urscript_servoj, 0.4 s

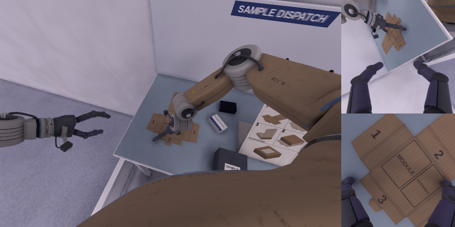R joints 75 9 -126 93 -44 -35 -116, 374 -113 -2, 33 8 -94, 26 -97 1, 126, tips 0 -98 129, 0 100 130. L joints 65 58 -82 110 -37 7 61, 393 156 191, 20 -74 -64, -17 62 -77, 70, tips 0 44 147, 0 -43 147. Torso joints 638. Base. Head -18 57. Camera 82 -20 644, 51 -17 -84, -31 -95 0
servoj([1.3143, 0.1570, -2.1932, 1.6161, -0.7657, -0.6088, -2.0243]) # right
rq_move(0) # right
set_thumb([0.000, -0.098, 0.129]) # right
set_index([0.000, 0.100, 0.130]) # right
servoj([1.1342, 1.0195, -1.4378, 1.9279, -0.6438, 0.1212, 1.0603]) # left
rq_move(114) # left
set_thumb([0.000, 0.044, 0.147]) # left
set_index([0.000, -0.043, 0.147]) # left
set_torso([0.638])
set_base([0.000, 0.000, 0.0000])
set_head([-0.3130, 0.9956])

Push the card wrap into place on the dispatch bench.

servoj([1.2853, 0.0374, -2.1838, 1.6118, -0.7991, -0.6292, -2.0347]) # right
set_thumb([0.000, -0.095, 0.131]) # right
set_index([0.000, 0.096, 0.133]) # right
rq_move(113) # left
set_base([0.000, 0.000, 0.0003])
set_head([-0.3105, 0.9948])
